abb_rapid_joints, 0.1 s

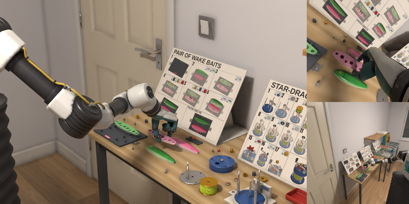R joints -5 48 84 22 -52 46, 403 -585 52, 0 -1 -100, 78 -63 1, 16, tips 15 26 124, 15 70 125, 7 44 67, -9 40 59, -21 40 54. Torso joints 443. Base. Camera -1149 -928 837, 90 22 -38, 23 -97 -2
MoveAbsJ [-5.4,47.6,84.3,21.5,-51.6,45.8], vmax, fine, tool0;
g_MoveTo 16.2;
Set_thumb [15.0,25.6,124.0];
Set_index [15.3,69.9,125.0];
Set_middle [6.6,43.8,66.7];
Set_ring [-9.5,40.1,59.2];
Set_little [-21.1,40.0,53.9];
Set_torso [442.7];
Set_base [0.0,0.0,0.0];

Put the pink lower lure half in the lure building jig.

MoveAbsJ [-3.5,41.1,89.6,14.4,-58.3,47.0], vmax, fine, tool0;
g_MoveTo 1.1;
Set_thumb [16.3,41.5,120.0];
Set_index [17.2,53.9,121.2];
Set_middle [6.6,43.8,63.7];
Set_ring [-9.6,40.2,57.8];
Set_little [-21.1,41.0,51.9];
Set_base [0.0,-0.1,0.0];
